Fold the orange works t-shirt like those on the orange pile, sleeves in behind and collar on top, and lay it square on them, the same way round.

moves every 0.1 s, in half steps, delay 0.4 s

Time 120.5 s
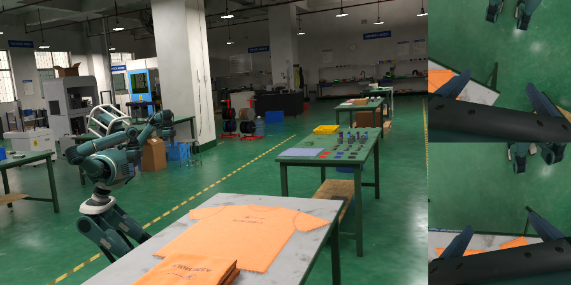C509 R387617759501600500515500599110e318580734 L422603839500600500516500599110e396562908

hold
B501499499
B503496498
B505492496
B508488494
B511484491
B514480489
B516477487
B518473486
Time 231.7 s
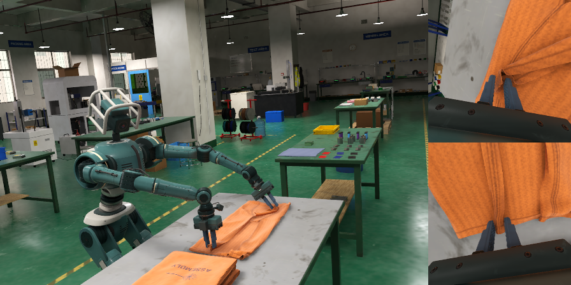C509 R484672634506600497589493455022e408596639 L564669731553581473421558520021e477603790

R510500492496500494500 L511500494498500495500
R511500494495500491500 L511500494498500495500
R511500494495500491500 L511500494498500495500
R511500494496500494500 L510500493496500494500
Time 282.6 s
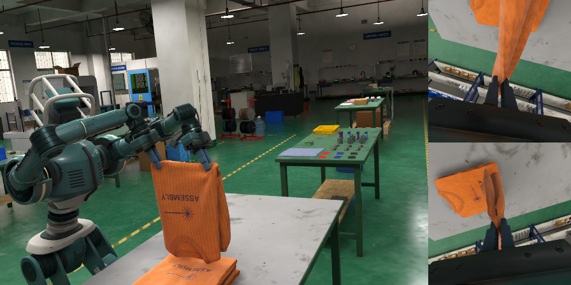C509 R447575593540591499539484591007e372536541 L490574568533586460554518582007e441549655

B500462500
B500463500
B500464499
B500465499
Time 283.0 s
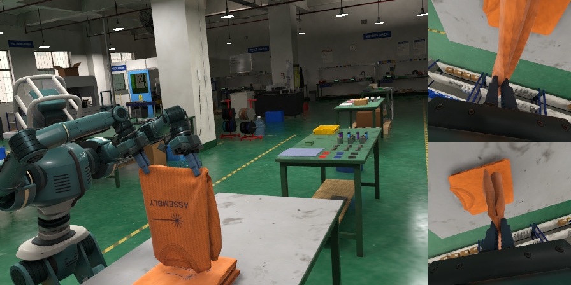C509 R439575578540591499540484590007e364536525 L482574553533586460554518582007e434548640

B500466499
B500468500
B500469500
B500470500
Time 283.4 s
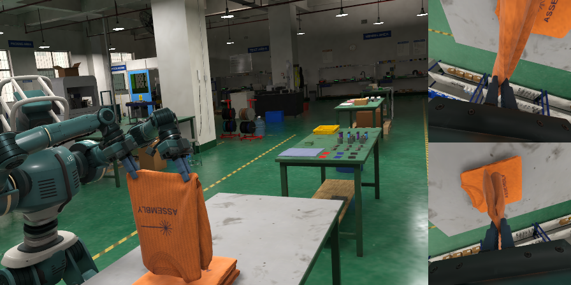C509 R432575564540591499540484590007e357536511 L475574538533586460554518582007e426549626

B500471499
B500474499
B500475500
B501476500
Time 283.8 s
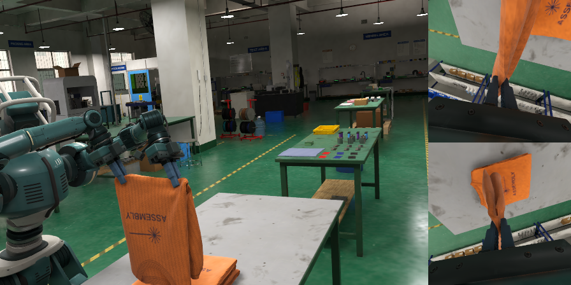C509 R425575551540591499540484590007e350536499 L468574526533586460554518582007e420549614

B501477500
B500479499
B500481500
B500483500
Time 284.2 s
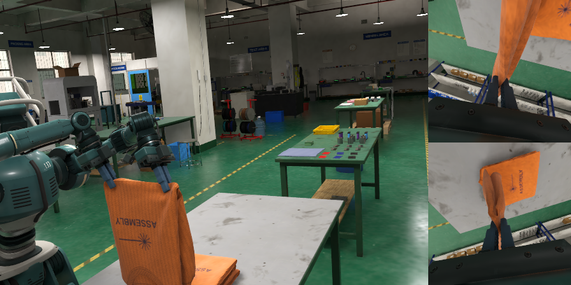C509 R420575541540591499540484590007e345536489 L463574516532586460554518582007e415549603

B500485500
B500487500
B500488500
B500490500
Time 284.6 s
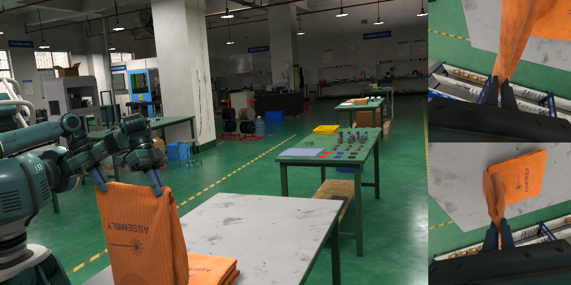C509 R416575532540591498540484590007e341536481 L458574507532586460555518582007e411549595

B500492499
B500494500
B500496500
B500498500
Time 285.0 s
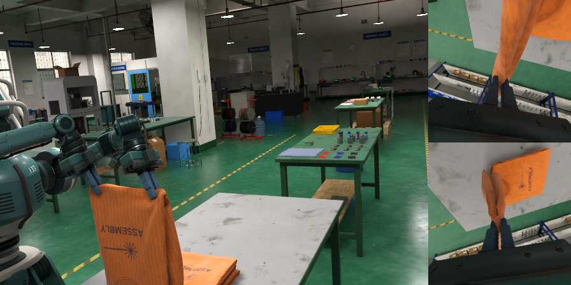C509 R413575527540591498540484590007e338536476 L456574502532586460555518582007e408549590

hold
hold
R500500500 L500500500500500500500
hold
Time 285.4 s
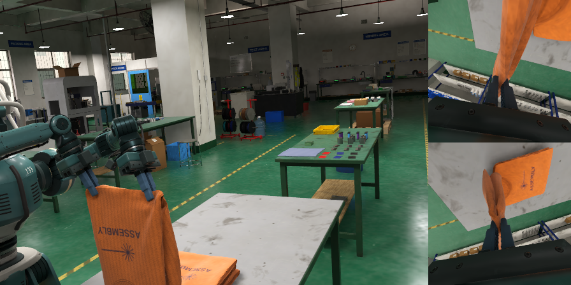C509 R412575525540591498540484590007e337536473 L454574500532586460555518582007e406549587

hold
hold
hold
R499504502 L503506499
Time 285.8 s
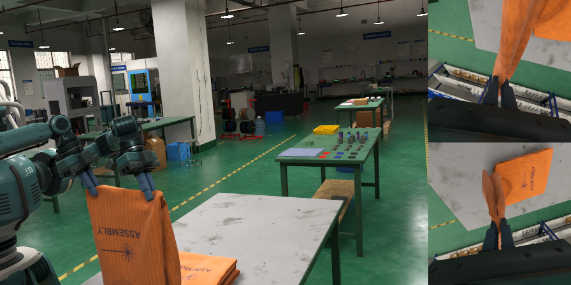C509 R412575525540591498540484590007e337536473 L454574500532586460555518582007e406548587

R499518502e500516500 L503520499e500518500
R500536500e500534500 L503538499e502536501
R500550500e501546498 L503552499e503548503
R500552500e501546498 L503552499e505548504
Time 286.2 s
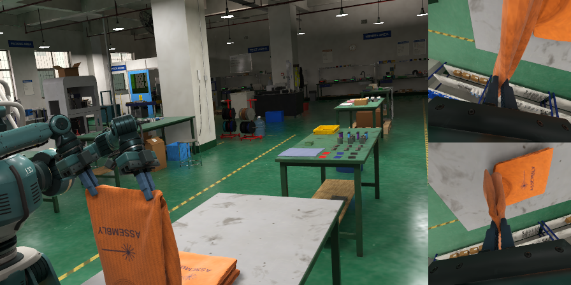C509 R412575525540592498540484590007e337536473 L454574500532586460555518582007e406548587

R499548502e501544498 L502548501e503546503
R499542502e500542500 L502544501e502544501
R499542502e500542500 L504544500e500544500
R500536500e499540502 L504538500e499540497
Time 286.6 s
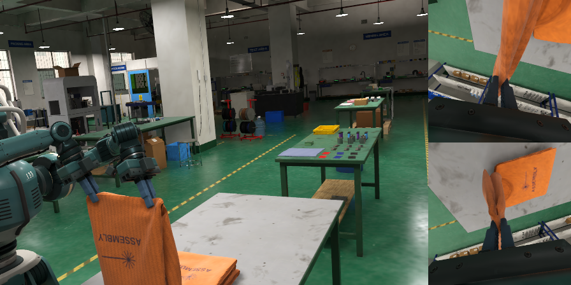C509 R412581525540591498540484590007e337542473 L454580499532586460555518582007e407554587

R500522500e498530504 L503524499e495530496
hold
hold
hold
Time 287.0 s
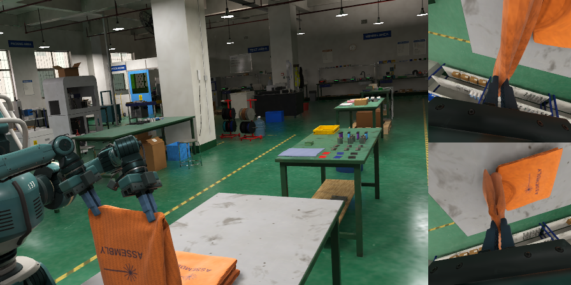C509 R411591525540591498540484590007e337551473 L454590500532586460555518582007e407564588

hold
hold
hold
B500504501
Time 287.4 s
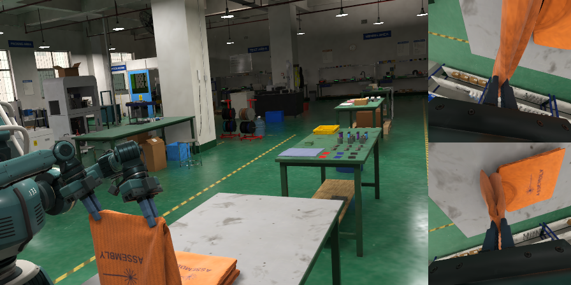C509 R411593525540592498540484590007e336555473 L454592500532586460555518582007e406567587

B501511502
B501519503
B502525504
B502530505
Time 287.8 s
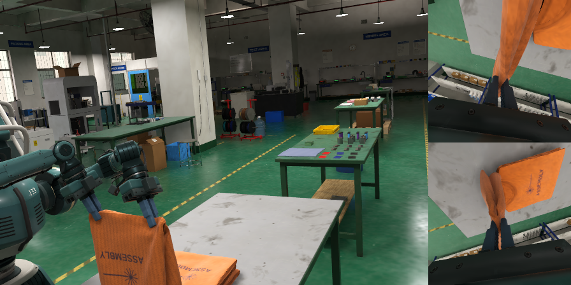C509 R412594525540592498540484590007e336555473 L454592500532586460555518582007e406567587

R501502503 B502533505
B502534505
B502533505
B502532505
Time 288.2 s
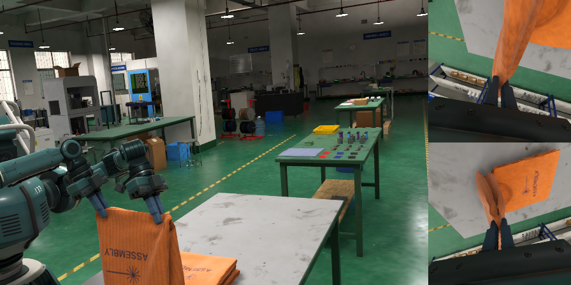C509 R416594531540591499539484591007e341555479 L458593507533586460554518582007e410567594

B502528505
B502523504
B501516503
B501509501
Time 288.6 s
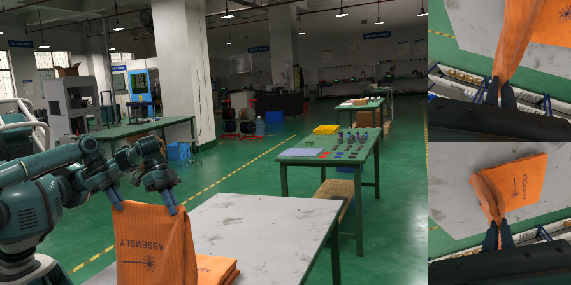C509 R424594545540592499538484591007e350555492 L467593521533586461553518583007e417567608

hold
hold
hold
hold
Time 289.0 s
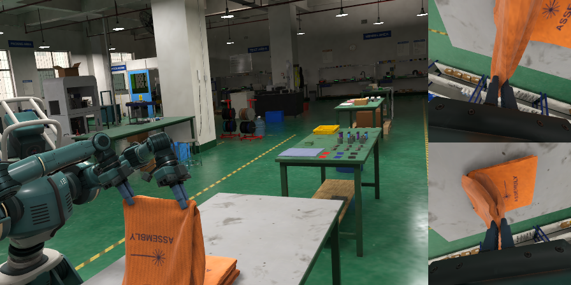C509 R430594556540592500537484592007e356555501 L473593532533586461552518584007e422567618

hold
hold
hold
R500500500 L500500500
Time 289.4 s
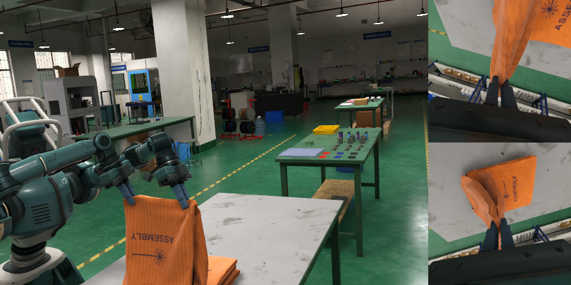C509 R430594556540592500537484592007e357555502 L473593532534586461552518584007e422567618

hold
R502506505499500502500 L504506506
R508514512497500503500 L509514513499500502500
R513522519493502506500 L513524524498500504500
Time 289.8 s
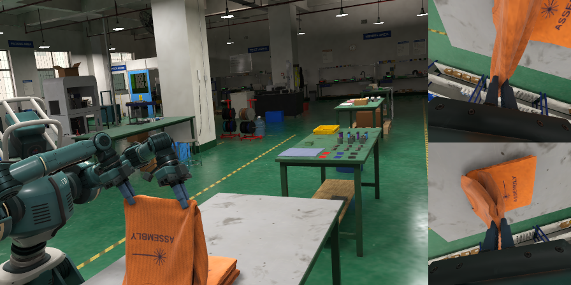C509 R430594556540592500537484592007e357555502 L473593532534586461552518584007e422567618

R515528525492502507500 L517528530497498503500
R515532529492502507500 L518532532497498503500
R515534529492500507500 L516532532496500505500
R516534527492500507500 L516534532496500505500
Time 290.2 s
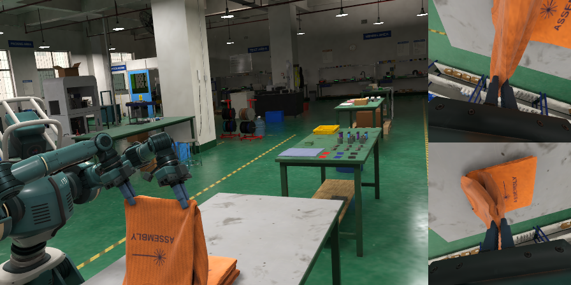C509 R430595557539592499537485592007e358555503 L473593533533586461552518584007e423567620

R515532529492502507500 L516532532496500505500
R515532529493502506500 L515534531
R515534529496502505500 L515532531498500504500
R514534528497502503500 L515534531498500504500
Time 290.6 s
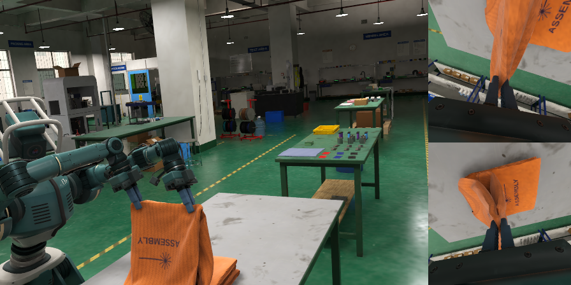C509 R434601562534594493538492592007e364556510 L477599540531586459551521584007e428571628

R514534528497502503500 L513534530
R514534528496502505500 L513536530498502504500e508516530
R514532528496502505500 L514534528e505510527
R512532527 L512534527e506512525
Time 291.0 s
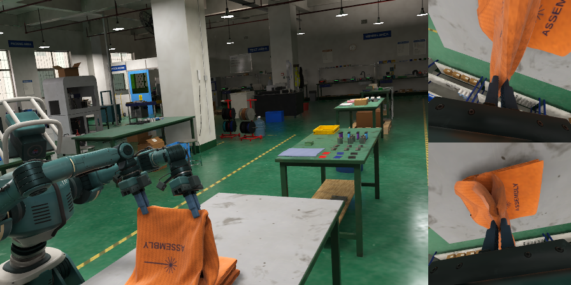C509 R437608569530595489540498592007e370558519 L480606547529586458550524583007e431576635

R510530526497500503500 L510534526499500502500e506518525
R508524521498500504500 L508526521
R506518516498500504500 L506518516499502502500
R503510508 L504510506499502502500
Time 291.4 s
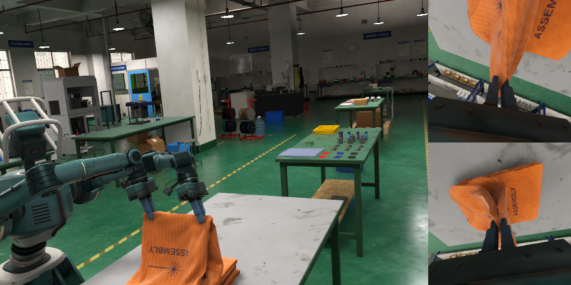C509 R440615575527595486541502591007e374562526 L483614553527586457550526583007e432579642

L502504501
hold
hold
hold
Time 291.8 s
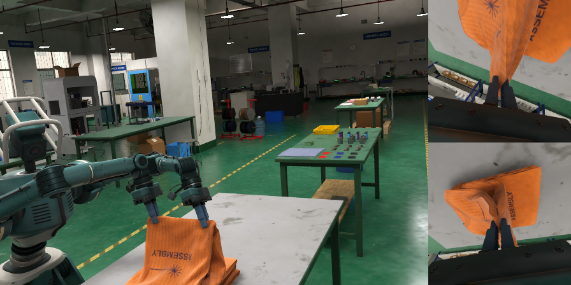C509 R441621579524596484541504591006e377565532 L485619557526586456550527582007e433582646

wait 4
R497500497 L499500497 B500501500
R497500492 L496500494 B500503500
R496500489 L495500491 B500505500
R494500489 L494500489 B500507500
R491500487 L494500484 B500509500
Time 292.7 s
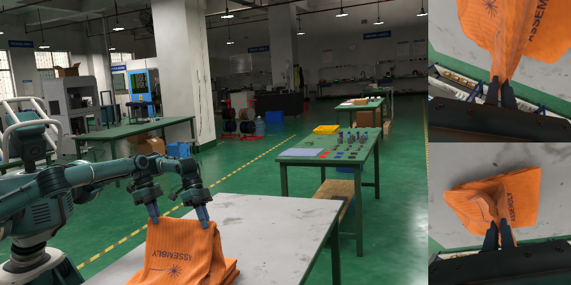C509 R442621580524596484541505591006e377565532 L485620558525586456550527582007e433582646

R490498482 L491500481 B500510499
R489500480 L491500481 B500511499
R488500477 L490500478 B499513500
R488500477 L489500475 B499514500
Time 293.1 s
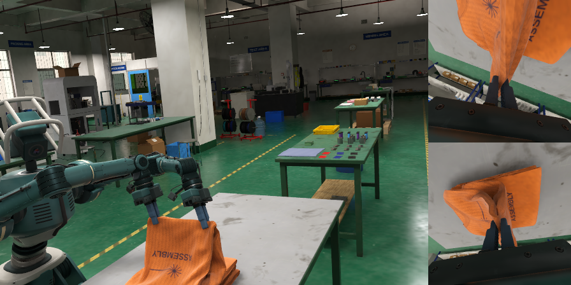C509 R441621579524596484541505591006e378565532 L485620558525586456550527582007e434582646

R487500476 L487500474 B500515500
R486500472 L488498473 B500515499
R487500470 L487500470 B500516499
R485500471 L486500472 B500516500
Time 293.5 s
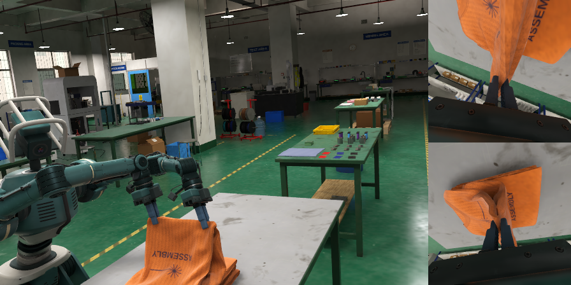C509 R441621579525596484541504591006e378564531 L485620557525586456550527582007e436582647

R485500471 L485500471 B500517500
R485500469 L487500470 B499517500
R485500471 L487500470 B499517499
R484500473e482490476 L486498472500498500500 B500516499
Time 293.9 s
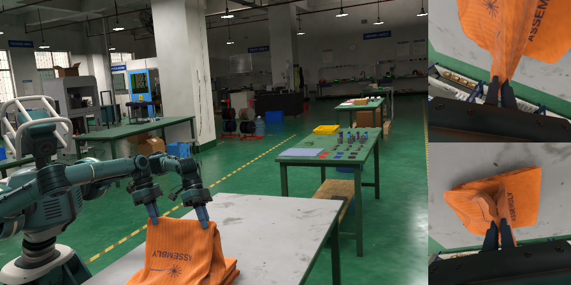C509 R441621579525596484541504591006e378563531 L485620557525586456550527582007e438582648

R486500472 L486498472 B500516499
R488500473 L488500473 B500515500
R487500474 L489500475e492494479 B500514500
R488498477 L488500477e492494483 B500513500
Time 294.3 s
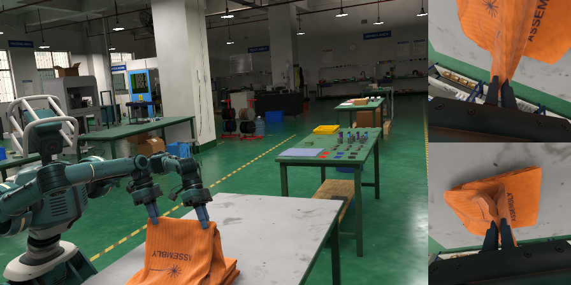C509 R441621579525596484541504591006e378563532 L485620557525586456550527582007e440582649

R488500479 L490498478498500499500e494496484 B500512499
R490500482 L491500481 B500511500
R492500483 L494500484 B500509500
R493500486 L495500487 B499508500
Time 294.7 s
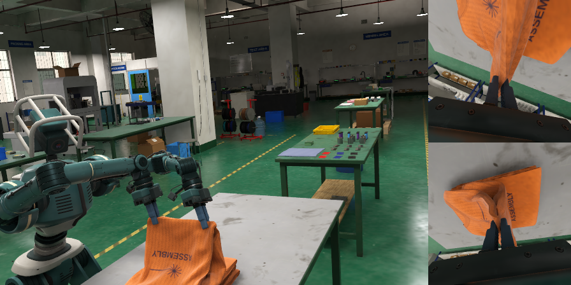C509 R441621579525596484541505591006e377562532 L485620557525587457550527583007e441581649

R493500490 L494500489 B499506499
R494500493 B500505500
L499500497
R501500498
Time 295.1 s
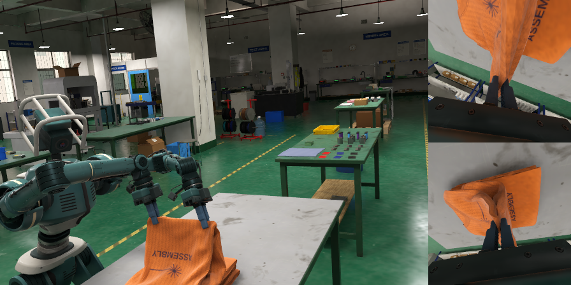C509 R442621579525596484541505591006e377562533 L485620557525586456550527582007e442581650

L499500497
hold
hold
hold
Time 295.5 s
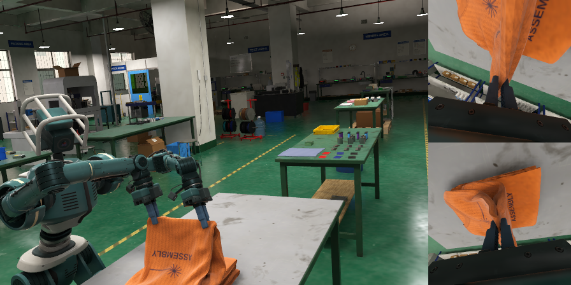C509 R441621580525596484541505591006e376562533 L485620558525586456550527582007e442581651

R500500500
hold
R502504505 L502504505
R505510513499500502500 L507510514497502501500
R511520525497502503500 L511520525497502503500
R515528531497502503500 L516528533496502505500
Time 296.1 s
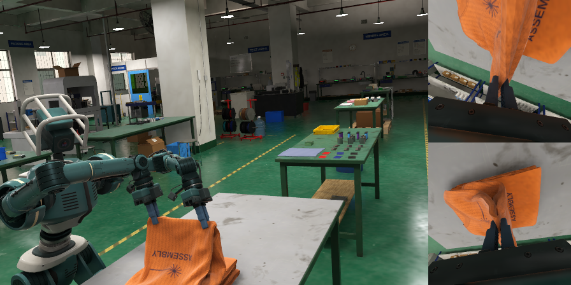C509 R442621579525596484541505591006e376562533 L485620557525586456550527582007e442581650

R517532536497502503500 L517532536494504504500
R517534536497502503500 L517536536494504504500
R515536535495500502500 L515536535494502504500
R516536533495500502500 L515538535496502505500
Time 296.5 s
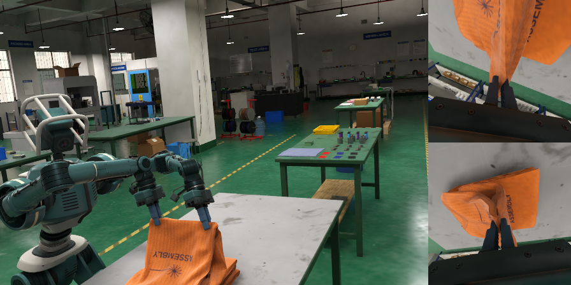C509 R443624583523596483542506591006e379563536 L486623561524586455550529582007e443583654

R516536533497502503500 L516538533496504505500
R516538533497502503500 L516538533496504505500
R515540531496502505500 L514540533493504506500
R513540530 L513542530493504506500e505524528
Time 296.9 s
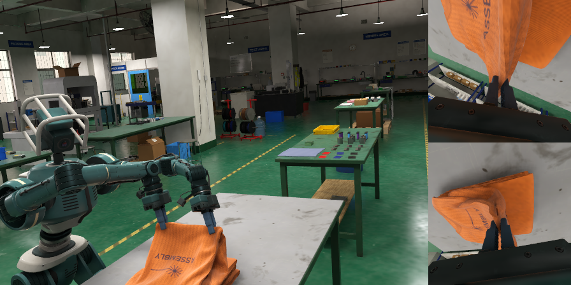C509 R446632590521596480542510590006e385566544 L490630569521585451551533579007e447588663

R513540530498500505500 L513544530495504506500
R512542527498502505500 L512542527496502505500
R512546527496502505500 L512544527495502506500
R513542526497502503500 L511542525495504506500
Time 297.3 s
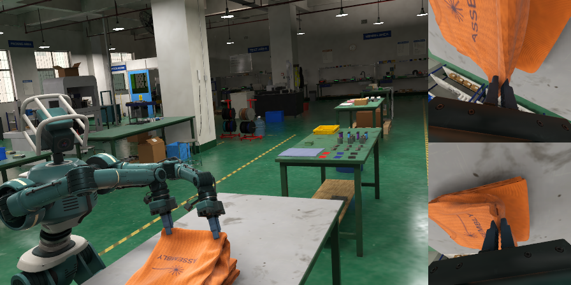C509 R449640597518596477543513589006e391571553 L493638576516583447552538576007e448594670

R509534519497500503500 L510536522496504505500
R505526513 L506528516497502503500
R504514506 L503514508
hold
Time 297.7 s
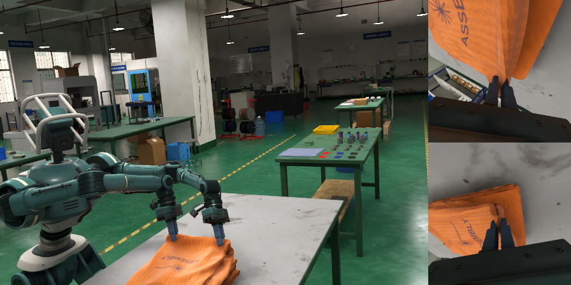C509 R452649603515596475544517588006e395577561 L495647581512582444552543574007e448599675

hold
hold
hold
hold
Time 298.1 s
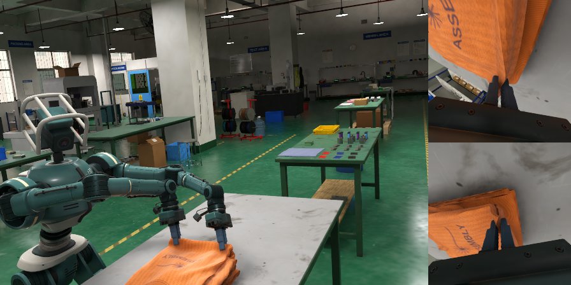C509 R453654606514595474543518588006e396581566 L496652584510581442552545573007e448604677

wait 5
R502500505 L503502503
R507502510502500501500 L507502508497502501500
R508504510 L510502511
R509502509 L510502511497502501500
R508502510501500498500 L508502510497500501500
R508502510503500499510 L508504510497500501510
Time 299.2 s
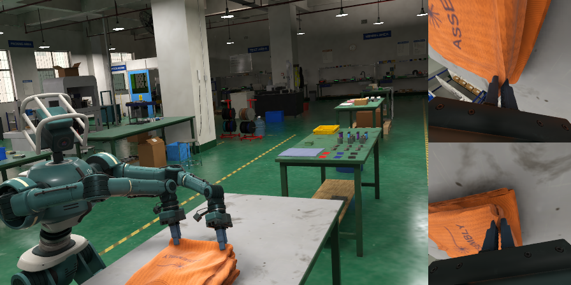C509 R453654606514596474543518588006e397581567 L497652584509581442552545572007e448604677

R507502510503500499500 L507502510
R505500509503500499508 L505500509499502502510
R505500509503500497500 L503500508
R505500509503498497506 L504500506500500500505
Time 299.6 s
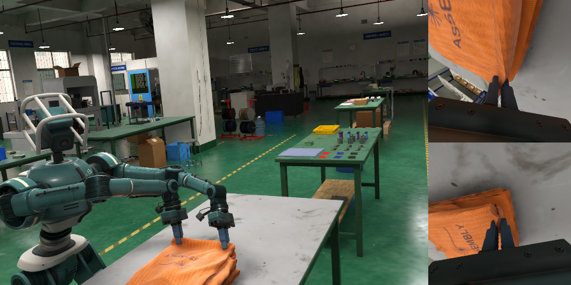C509 R455654608514596475543517589008e397582569 L499653587509580441552547571007e448605678

R505500509503498499500 L504498506
R505498509503500499504 L505498509500500500505
R505498509503500499500 L505498509
R505500509503498499503 L505500509500500500503
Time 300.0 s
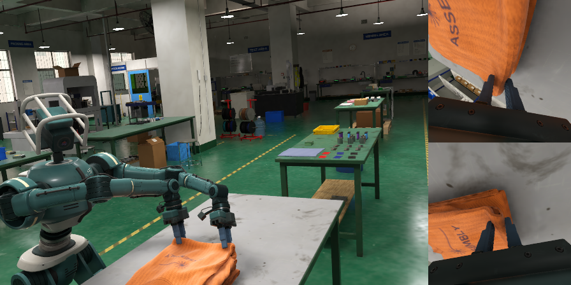C509 R457654610515596477544514589026e397583570 L500653589507580440552548571026e448605679

R503500508503498499500 L505500509
R503500508503500497504 L505500509500500500503
R505498509503500497500 L503500508
R506498507503500499503 L503500508500500500504
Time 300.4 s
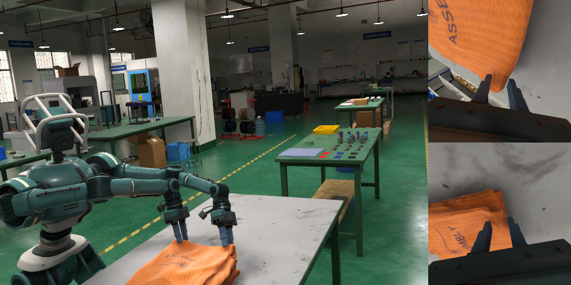C509 R457654612516596479543512589035e397583571 L501653590507580440552548571035e448605680

R505500509503498499500 L503500508
R503498508503498499504 L505498509500500500504
R502486505503500499500 L505490509503498499500
R502470505503500499505 L502478510505498498504
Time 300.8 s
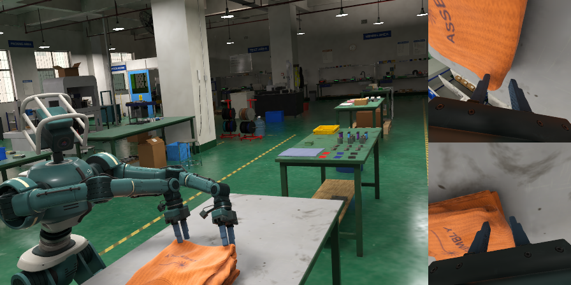C509 R458654614517597481543510590042e397584571 L502653592508580440552548571042e448605681

R498454504504500500500 L499464511508496497500e504470511
R494442504506498501504 L500454515511494496505e507460510
R484432501507498503500 L495446515514494498500e504456506
R475430497508500506540 L490442513516496499540e502456501
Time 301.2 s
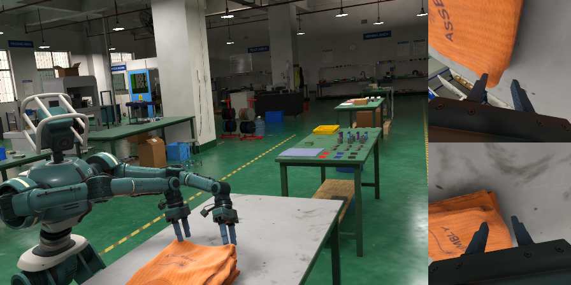C509 R459652615518597483542508590050e397584572 L503651594508580441552547571050e448605682

R461432489507502508540 L483442512518496499540
R452438480507502508540 L478446514519496502540
R444438474507500508537 L474444514521496503537
R441442471507500508500 L471444515521496503500
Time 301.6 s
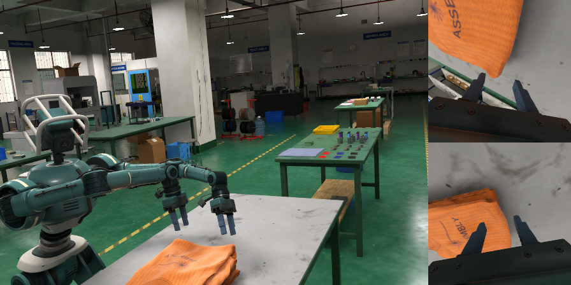C509 R457639616517598488541504591059e396578569 L502641597512585449550539577059e448598684

R444448468507502510500 L468446516519496502500
R447452467507502510500 L468448518518496504500
R448454465506502511500e469474453 L468450518516498507500
R448456461506502511500 L468450518516500509500e493462492
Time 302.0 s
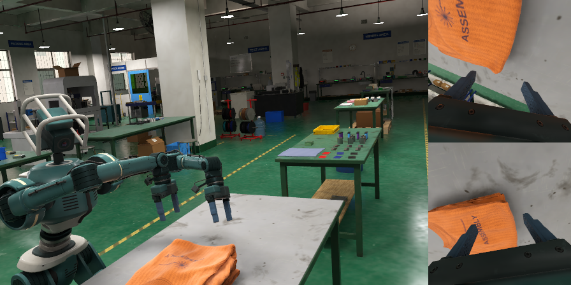C509 R447626611512599493541501591095e392570559 L497630600513591462547528583095e448589684

R449458457506502511500 L468452523515502511500
R448460454504502511500 L465454524515502511500
R447462452504502511500 L463456523513502510500
R446464449504502511500 L462456525513502510500
